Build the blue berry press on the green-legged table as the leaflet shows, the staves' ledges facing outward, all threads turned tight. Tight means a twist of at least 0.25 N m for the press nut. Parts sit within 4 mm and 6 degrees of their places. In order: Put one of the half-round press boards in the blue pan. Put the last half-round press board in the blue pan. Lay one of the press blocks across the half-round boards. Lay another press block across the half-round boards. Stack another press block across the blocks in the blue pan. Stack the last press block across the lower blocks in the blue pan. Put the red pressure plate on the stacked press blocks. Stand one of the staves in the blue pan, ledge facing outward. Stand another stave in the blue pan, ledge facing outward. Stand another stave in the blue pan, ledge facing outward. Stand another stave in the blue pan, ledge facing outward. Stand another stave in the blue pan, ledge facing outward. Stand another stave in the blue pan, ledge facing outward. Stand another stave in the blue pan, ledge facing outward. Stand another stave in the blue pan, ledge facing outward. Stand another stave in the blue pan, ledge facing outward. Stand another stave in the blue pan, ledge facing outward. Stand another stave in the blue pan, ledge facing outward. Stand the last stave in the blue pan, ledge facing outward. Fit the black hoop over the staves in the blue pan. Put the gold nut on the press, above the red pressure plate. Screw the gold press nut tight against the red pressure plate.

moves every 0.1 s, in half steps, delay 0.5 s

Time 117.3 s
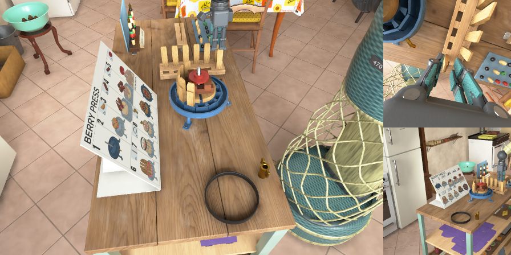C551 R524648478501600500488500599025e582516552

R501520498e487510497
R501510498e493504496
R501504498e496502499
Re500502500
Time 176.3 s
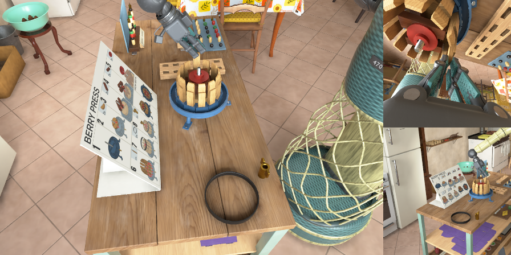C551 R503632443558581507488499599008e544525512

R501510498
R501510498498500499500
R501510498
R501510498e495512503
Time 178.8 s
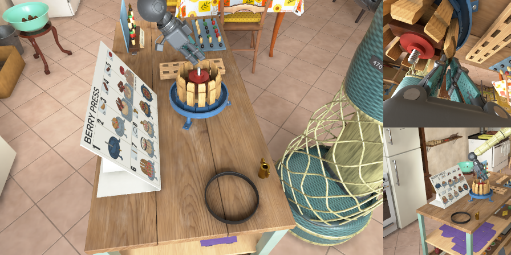C551 R502639443558581507488500599008e541528511

R503466497
R504434495
R506416484499500504500e527462505
R513430448498496512500e521460484
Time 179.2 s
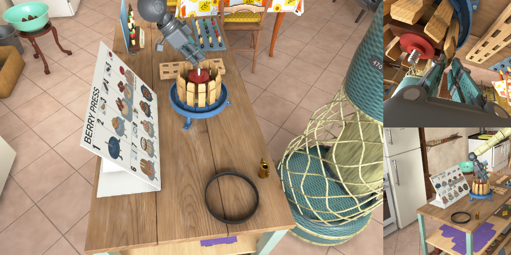C551 R502639443558581507488500599015e541528511

R520466412499494517500e506464456
R522504388499492520500e493474437
R523528383496492520500
R525538385496492520500
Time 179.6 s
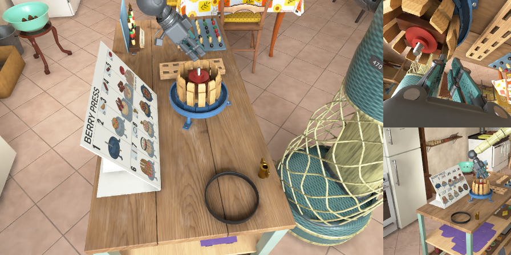C551 R503632443558581507488500599015e544524511

R523538386495494522500e488488419
R525538385493494520500e488492419
R525538385493492520511e492492414
R522538385493492523500e494492408
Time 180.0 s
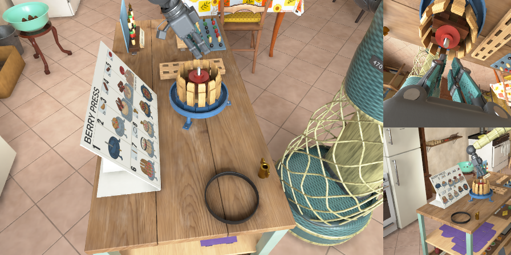C551 R506623426548587508484499599015e546517504

R525540385492494522500e498494404
R525538385492494522500e503494400
R525538385493492520500e507498396
R525538385493492520500e511500391
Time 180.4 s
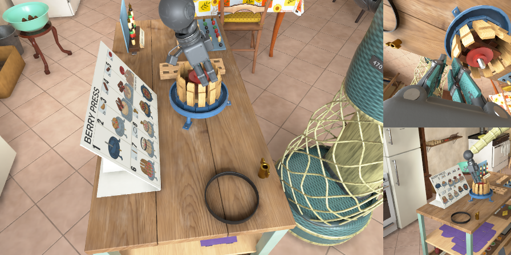C551 R511631402534594508479499598015e543514486

R524546389490492521500e514504391
R519560403492494519500e512514397
R515576424493496515500
R508592454495498509500
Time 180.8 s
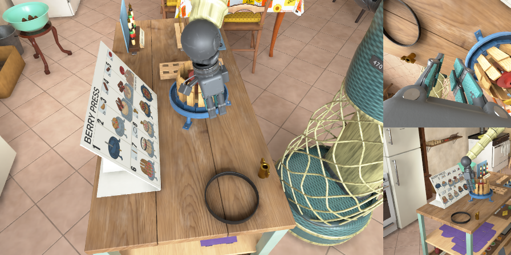C551 R515640378518598506474500596026e543512464

R503594481
R501576496e483542467
R499552502
R499530502
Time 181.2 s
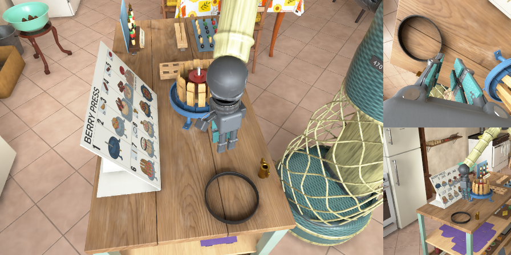C551 R520650355504600502468499595026e545514441

R500518500
R500510500
R500506500
hold
